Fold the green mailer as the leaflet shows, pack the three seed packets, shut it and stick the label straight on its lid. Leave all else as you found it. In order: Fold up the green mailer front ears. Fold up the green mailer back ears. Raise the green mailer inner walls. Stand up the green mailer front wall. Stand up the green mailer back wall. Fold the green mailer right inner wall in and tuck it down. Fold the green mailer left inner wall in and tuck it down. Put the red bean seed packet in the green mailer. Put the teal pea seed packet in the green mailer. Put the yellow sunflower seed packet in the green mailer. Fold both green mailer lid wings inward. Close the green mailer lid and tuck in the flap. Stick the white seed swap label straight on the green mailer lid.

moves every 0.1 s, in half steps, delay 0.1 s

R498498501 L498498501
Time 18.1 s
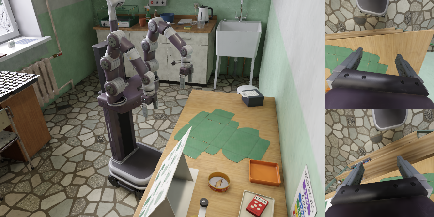C532 R472709578501600500554500584094e431599599 L529691631499600500555501584094e484599671

R498496501 L498496501
R498486501e500488500 L498486501e500488500
R498474501e502474499 L498472501e500472500
R498462501e502462499 L498460501e502460499
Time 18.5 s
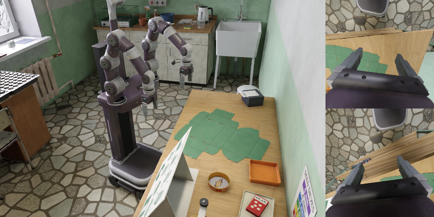C532 R472707578501600500554500584094e430598599 L529689631499600500555501584094e483599672

R498452501e498456501 L498452501e500456500
R500442500e492452503 L500444500e497454502
R498448501e495454503 L498448501e498456501
R498456501e500458500 L498456501e500458500
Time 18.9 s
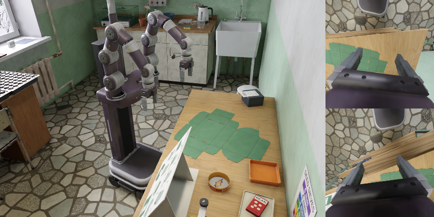C532 R472696578501600500554500584094e430589599 L529678631499600500555501584094e483589672

R498458501e502458499 L498458501e500458500
R500458500e502458499 L500458500e500458500
R498458501e500458500 L498458501e500458500
R498456501e500458500 L498456501e500458500
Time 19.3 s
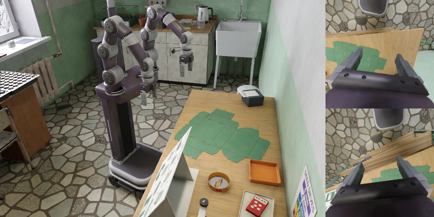C532 R472687578501600500554500584094e430580599 L529669631499600500555501584094e483580672

R498456501e500458500 L498456501e500456500
R498456501e500456500 L498454501e500456500
R498456501e502456499 L498456501e500456500
R498456501e500456500 L498456501e500458500
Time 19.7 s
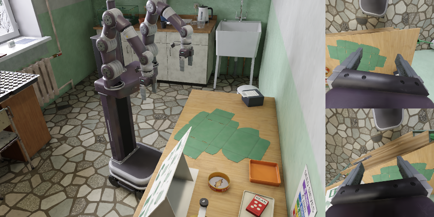C532 R472678578501600500554500584094e429571599 L529660631499600500555501584094e483571672

R498456501e500458500 L498458501e500458500
R500462500e505458497 L498462501e502458499
R498474501e511466495 L498474501e505464497
R498488501e508482497 L498488501
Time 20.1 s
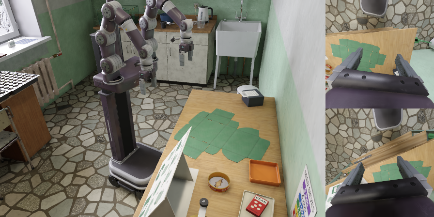C532 R472669578501600500554500584094e430562599 L529652631499600500555501584094e483562672

hold
hold
hold
L498496501
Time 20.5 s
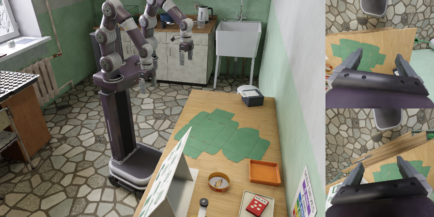C532 R472669578501600500554500584094e431559599 L529651631499600500555501584094e484559671

hold
B506497499
B517490496
B531483493
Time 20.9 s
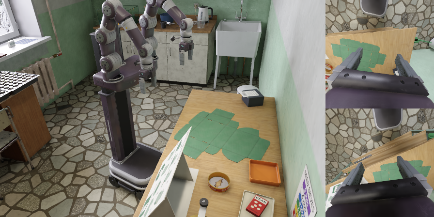C532 R472668577501600499555500584094e431559598 L529651631499600500555501584094e484559671

B541477491
B548473490
B549472489
B545475490
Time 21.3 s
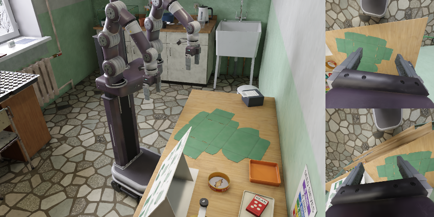C532 R480669556500600500557500582094e439559581 L539651608499600500557501582094e493559653

B537480492
B523487495
B510494498
hold
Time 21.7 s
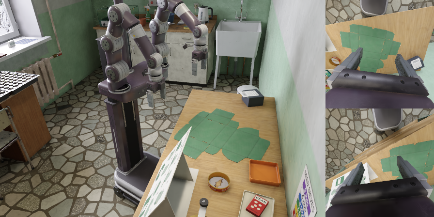C532 R485669541500600500559500581094e444559565 L545651591499600501559500581094e501559635

hold
hold
hold
hold
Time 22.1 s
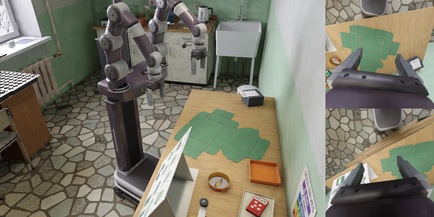C532 R485668543501600499558500581094e445559565 L544651593499600500559501581094e501559635

hold
hold
hold
hold
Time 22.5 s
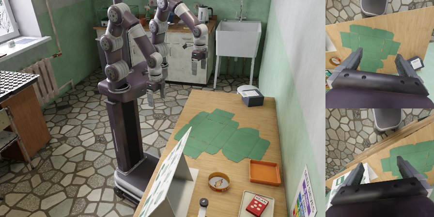C532 R485669542501600500559500581094e445559565 L545651592499600500559501581094e501559635

R532520506502500499500 L514538512498500501500
R564544509503500498500 L528578521497500502500
R581552512505500496500 L539594526495500504500
R582552513505500496500 L539594528494500502500
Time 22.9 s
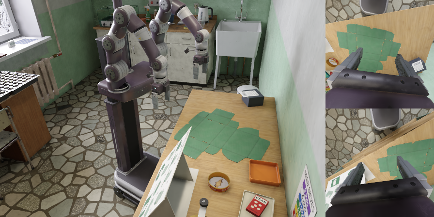C532 R493675543501600501558498581094e453562562 L548661595497600498559503581094e506561633

R581552514505500496500 L534592529494500502500
R576550515505500494500 L532590529496500501500
R577548512505500494500 L533592528496500501500
R574546512505500494500 L532586526496500501500
